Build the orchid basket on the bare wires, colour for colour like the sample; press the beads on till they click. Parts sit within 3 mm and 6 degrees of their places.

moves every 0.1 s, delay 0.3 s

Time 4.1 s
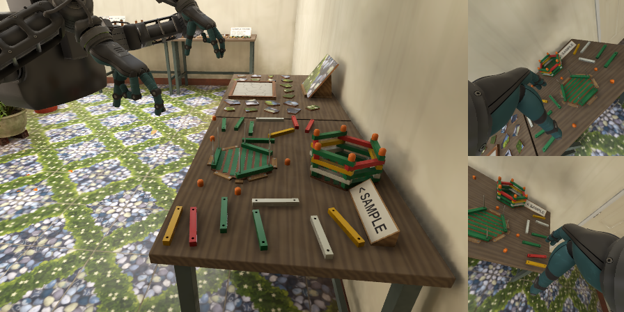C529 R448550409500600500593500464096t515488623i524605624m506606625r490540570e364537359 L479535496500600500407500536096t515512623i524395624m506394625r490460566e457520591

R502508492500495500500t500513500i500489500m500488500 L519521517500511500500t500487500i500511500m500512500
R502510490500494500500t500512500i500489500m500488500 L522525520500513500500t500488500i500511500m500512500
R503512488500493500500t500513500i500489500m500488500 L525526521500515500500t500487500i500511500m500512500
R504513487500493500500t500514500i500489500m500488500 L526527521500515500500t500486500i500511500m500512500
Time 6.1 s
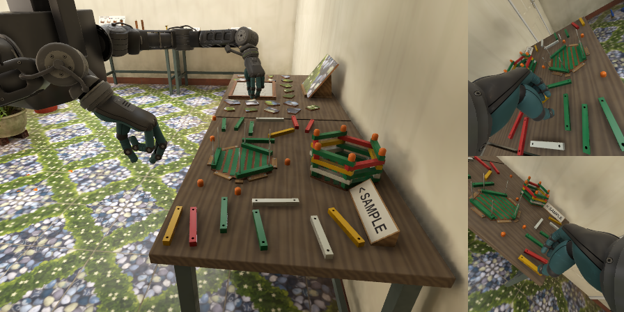C529 R454571388500600500600500507027t515526625i524568625m506567625r490540566e346543357 L522582534500600500471500596027t515474624i524432625m506432625r490460567e444538609

R502508491500495500500 L525525520500514499500
R502507493500496500500 L523524519501513499500
R502505495500497500500 L517518515501510499500
R501504497500497500500 L512513510500507500500
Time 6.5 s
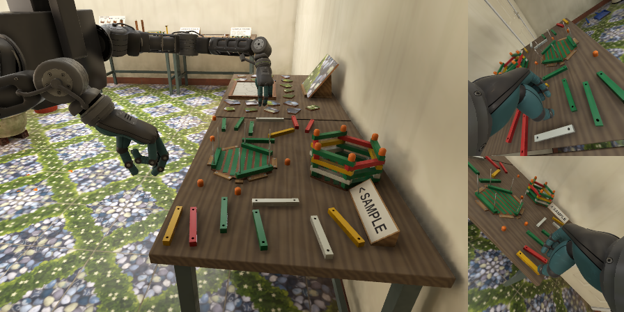C529 R455576383499600500599501516027t515526624i524568625m506568626r490540566e345544357 L532593542500600499491500600028t515475625i524432625m506432625r490460567e450542601

R501502498 L507506506500504500500
R500501499
hold
hold
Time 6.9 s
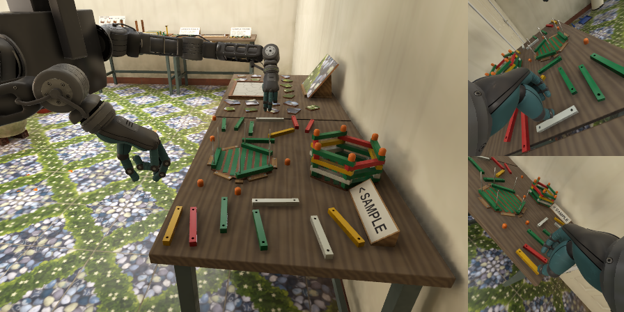C529 R456578381500600500598500520027t515526624i524568625m506568626r490540566e345545357 L538599547500600499504501600028t515475625i524432625m506432625r490460567e457546591

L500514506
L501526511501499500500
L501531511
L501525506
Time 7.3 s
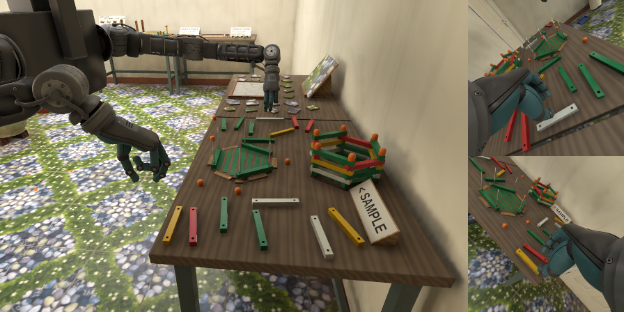C529 R456578381500600500598500521027t515526624i524568625m506568626r490540566e345545357 L539600548500600500505500600028t515475625i524432625m506432625r490460567e457546589

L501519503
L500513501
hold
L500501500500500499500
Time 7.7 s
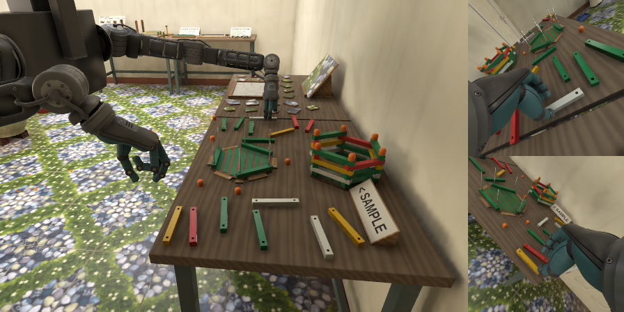C529 R455578381500600500598500521027t515526624i524568625m506568626r490540566e345545357 L539611552500600500504500600028t515475625i524432625m506432625r490460567e457549587

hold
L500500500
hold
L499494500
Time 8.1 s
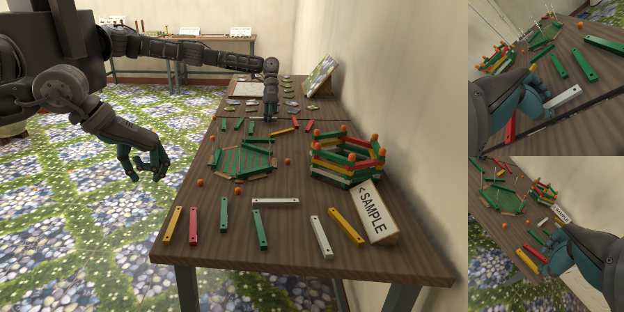C529 R456578381500600500598500521027t515526624i524568625m506568626r490540566e345545357 L539613552500600500504500600028t515475625i524432625m506432625r490460567e457551587

L498483500e498490509
L494475499
L487473497
L482478496500501501500
L482485496
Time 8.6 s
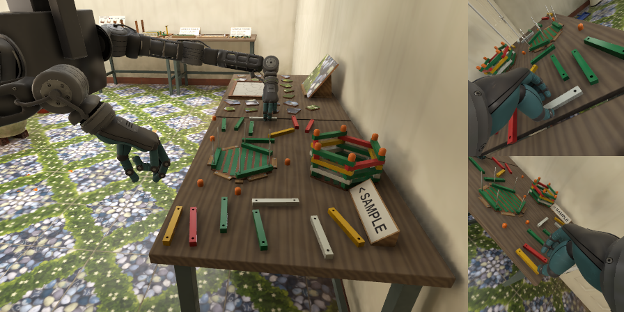C529 R455578381500600500598500521027t515526624i524568625m506568626r490540566e345545357 L539611552501600500504499600028t515475625i524432625m506432625r490460567e457549589

L488492497
hold
hold
hold
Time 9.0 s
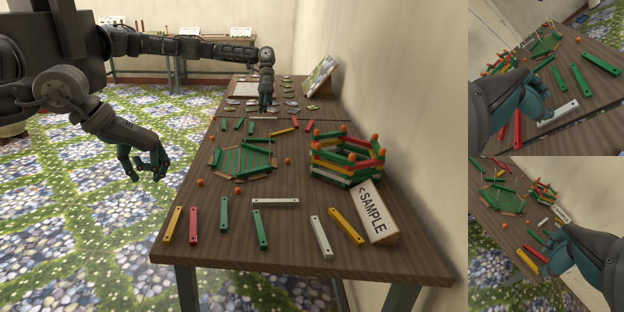C529 R455578381500600500598500521027t515526624i524568625m506568626r490540566e345545357 L533602550500600501505499600028t515475625i524432625m506432625r490460567e453546597

L501512506499500500500
L501523511
L501528510
L501524505
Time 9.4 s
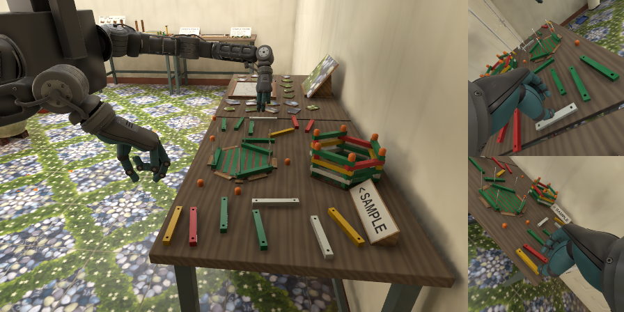C529 R456578381500600500598500521027t515526624i524568625m506568626r490540566e345545357 L532601550500600501505499600028t515475625i524432625m506432625r490460567e452546599

L501518502
L500511501
L500505501500500500500
L500502500
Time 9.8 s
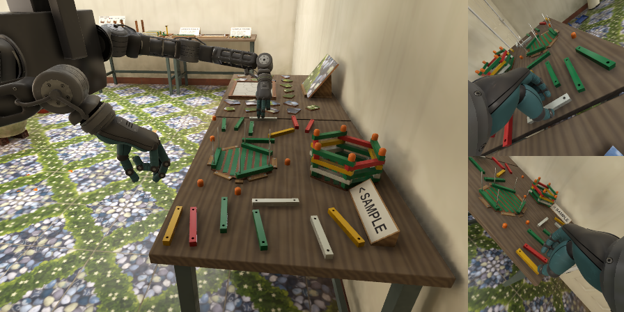C529 R455578381500600500598500521027t515526624i524568625m506568626r490540566e345545357 L532610553500600500505500600028t515475625i524432625m506432625r490460567e452549597

hold
hold
hold
Lt500494500i500504500m500504500
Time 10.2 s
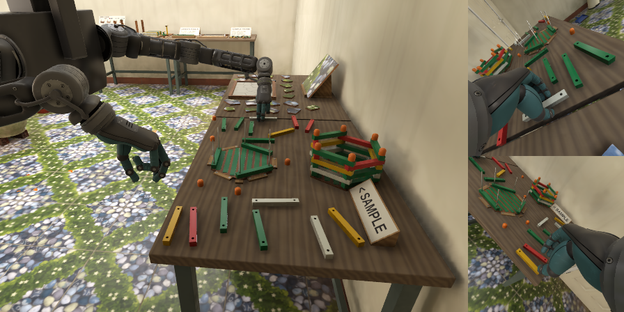C529 R455578381500600500598500521027t515526624i524568625m506568626r490540566e345545357 L532613554500600500505500600028t515475625i524432625m506432625r490460567e452550597

hold
Lt500494500i500504500m500504500
Lt500495500i500505500m500504500
Lt500495500m500504500
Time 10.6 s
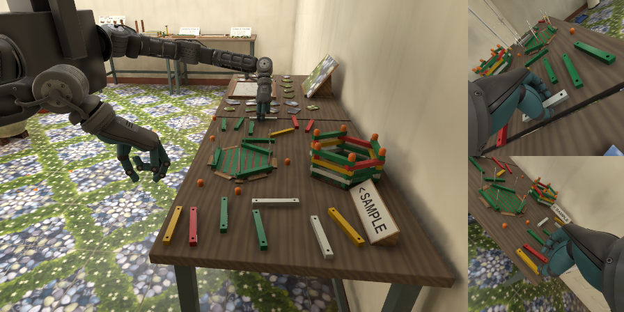C529 R456578381500600500598500521027t515526624i524568625m506568626r490540566e345545357 L532613554500600500505500600023t515472625i524434625m506433625r490460567e452550597

Lt500495500i500505500m500504500
Lt500500499i500501500m500505500
Lt500495498i499502499m500501499r500500499
Lt501488496i499505498m500504498r500500497
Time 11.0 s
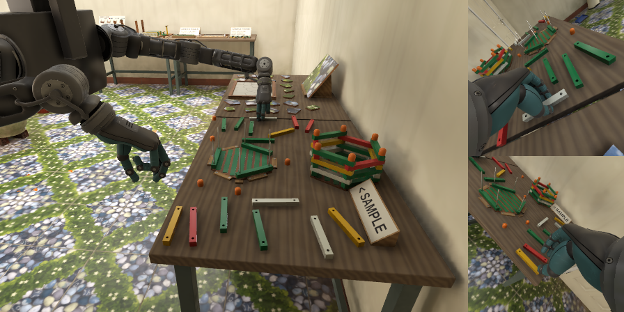C529 R456578381500600500598500521027t515526624i524568625m506568626r490540566e345545357 L532613554500600500505500600014t515467625i524438626m506438625r490460567e452550597

Lt502481494i499507498m500505497
L500497500i499508498m500507497r500500497
L500482500r500500497
L500465500i498509497r500500497e499486507
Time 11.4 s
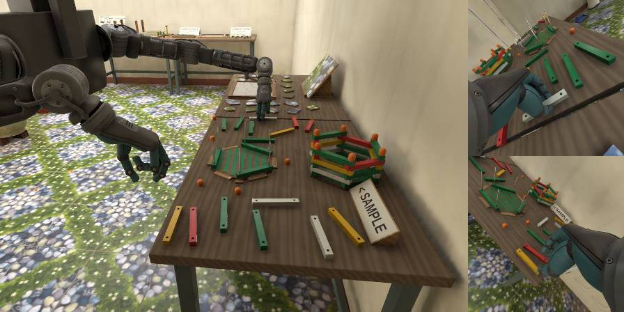C529 R456578381500600500598500521027t515526624i524568625m506568626r490540566e345545357 L532613554500600500505500600012t515466624i524439625m506439625r490460565e452550597

L500451501r500500497e499479509
L500448501r500500497
L500455500
L500469499r500499497
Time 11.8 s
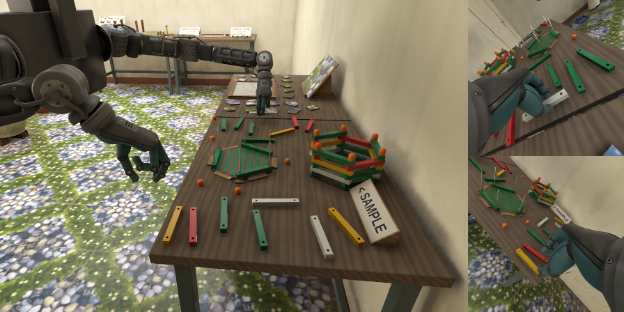C529 R455578381500600500598500521027t515526624i524568625m506568626r490540566e345545357 L532604554500600500505500600011t515465624i524439626m506439625r490459561e452548598

L499484499
hold
L500500501r500499499
hold
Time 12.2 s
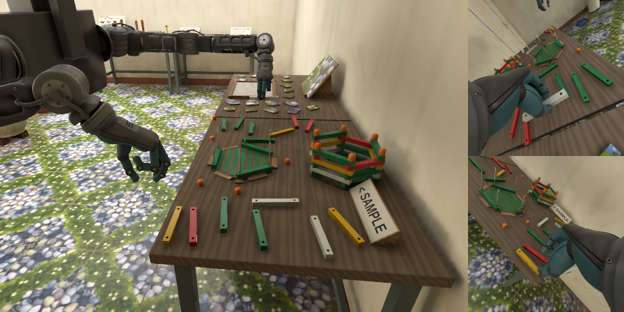C529 R456578381500600500598500521027t515526624i524568625m506568626r490540566e345545357 L532589554500600500505500600011t515465624i523439625m506439625r490459558e451541600

hold
B500498503
B502492513
B504484529
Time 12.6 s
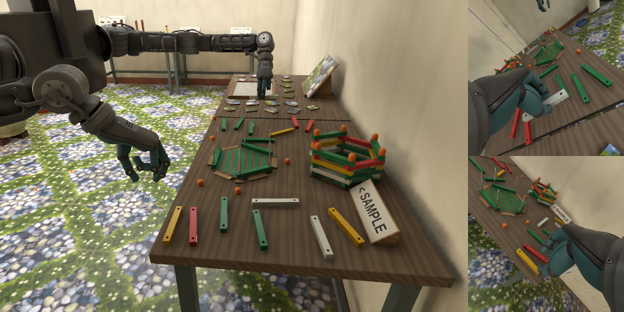C529 R456578381500600500598500521027t515526624i524568625m506568626r490540566e345545357 L532588554500600500505500600011t515465624i523439625m506439625r490458556e451541600

B506475545
B508467557
B508461567
B506456574
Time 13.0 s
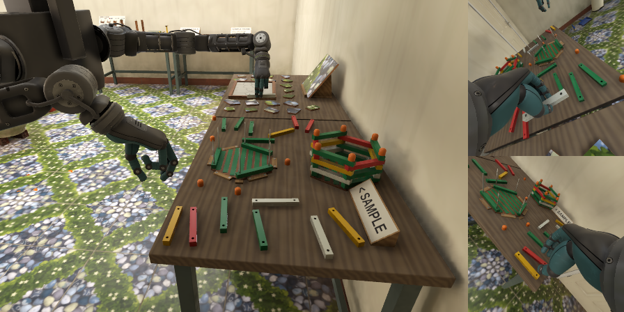C529 R461578383500600500597500526027t515526624i524568625m506568626r490540566e350545354 L529588559500600500500500600011t515465624i523439625m506439625r490458556e447541601

B504454579
B503453579
B500456576
B497460568
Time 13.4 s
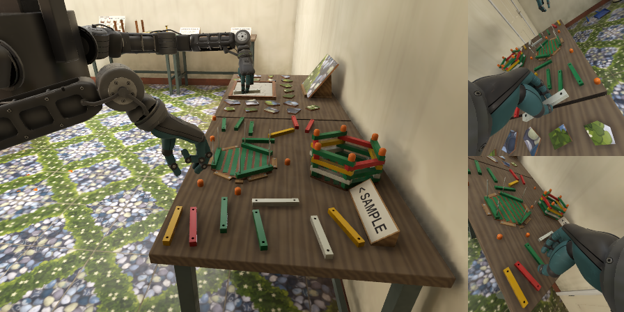C529 R478578389500600500590500544027t515526624i524568625m506568626r490540566e374545340 L511588574500600500481500598011t515465624i523439625m506439625r490458556e425541601

B496466559
B496473547
B496482532
B497491516
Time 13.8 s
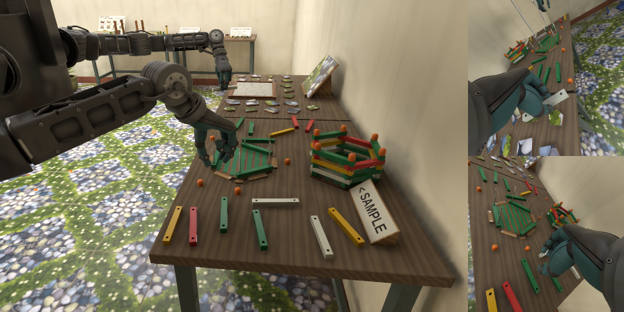C529 R492578399499600500579501561027t515526624i524568625m506568626r490540566e401545330 L486588588500600499461501592011t515465624i523439625m506439625r490458556e396541596

hold
hold
hold
hold
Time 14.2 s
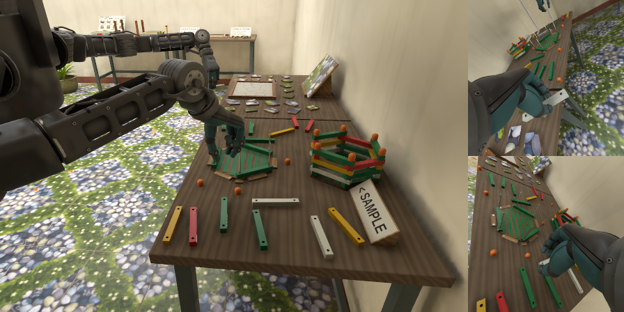C529 R496578404500600500574501567027t515526624i524568625m506568626r490540566e413545327 L474588591500600499454501589011t515465624i523439625m506439625r490458556e381541591

hold
hold
hold
R507505501500494500500 L503499484i499508497m499508496r500499499
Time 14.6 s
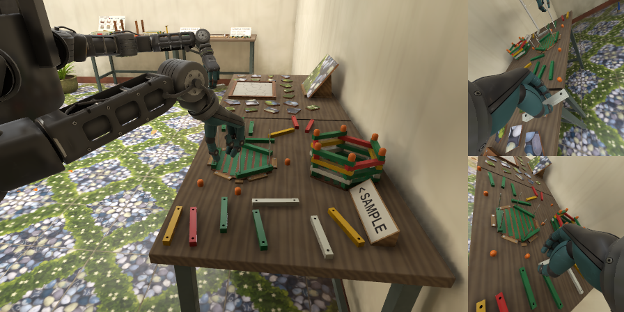C529 R496578404500600500574500567027t515526624i524568625m506568626r490540566e413545328 L475588592500600499454500589011t515465624i523439625m506439625r490458556e382541591

R515511501500489500500 L506498467
R522516502500484500500 L510498453500501500500
R525517502500482500500 L512497448500501500500
R525518503500481500500 L512497444
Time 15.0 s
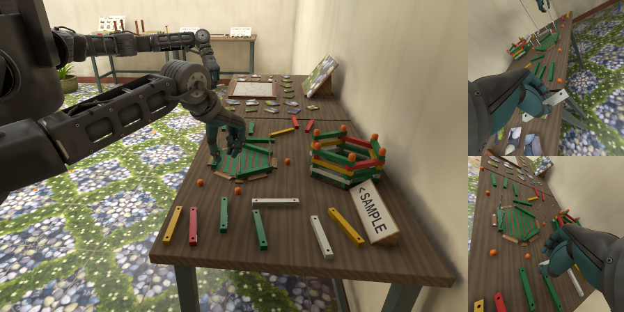C529 R497579404500600500571500571027t515526624i524568625m506568626r490540566e413545328 L476588588500600500454500589011t515465624i523439625m506439625r490457556e382541591

R525518503500481500500 L511496443500501500500e511500495
R525518502500480499500 L511497444e513498494
R526517502500480499500 L511497444500501500500
R526517502500481499500 L511497444
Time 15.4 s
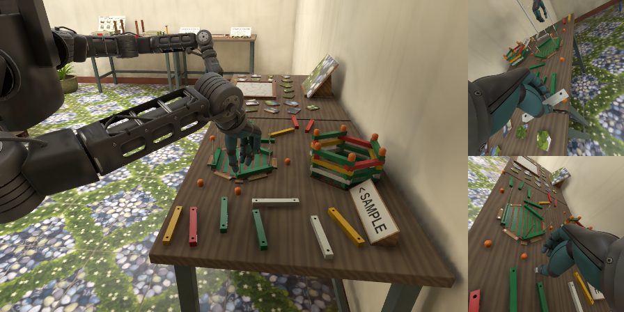C529 R507586405499600500551500586027t515526624i524568625m506568626r490540566e421550335 L480587567500600500455500589011t515465624i523439625m506439624r490457555e383542590

R525517502499481500500 L512496444
R525518502499481500500 L512497445499501500500
R524516503500482499500 L512497445e524498484
R519514502500486499500 L511497444500501499500
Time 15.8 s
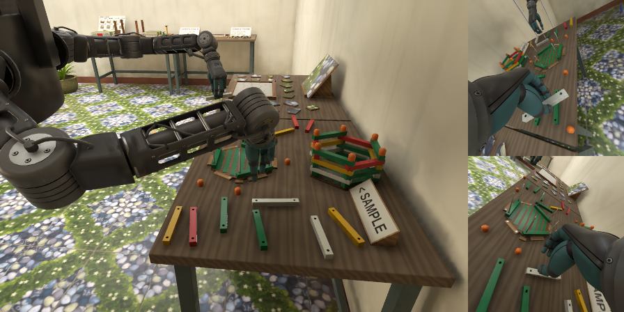C529 R517594406500600501526500597027t515526624i524568625m506568626r490540566e431554347 L485585544500600500456500590011t515465624i523439625m506439624r490457555e389542587

R513510500499490499500 L511496444500501499500
R506505499499495500500 L511498444500501500500t501484494m500507497
R502501499 L511497444500501500500
L511497444e526497473
